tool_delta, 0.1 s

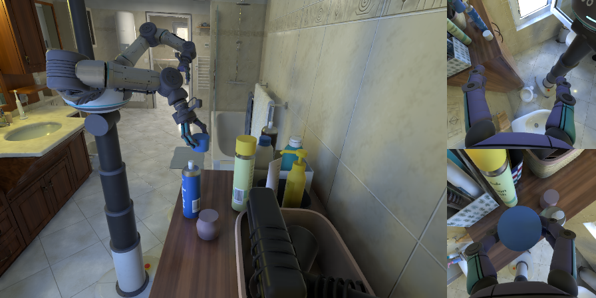R -51 247 576, 50 80 -32, -53 -1 -85, 41, tips 0 -29 96, 8 23 97, -8 24 97. L -186 164 1035, -18 65 -73, -87 23 43, 83, tips 0 50 96, 8 -49 97, -8 -49 97. Camera 441, 2 42 91, 100 -4 0

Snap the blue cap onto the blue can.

R502506500500500500485t500523495i500482495m500482496 L500500500
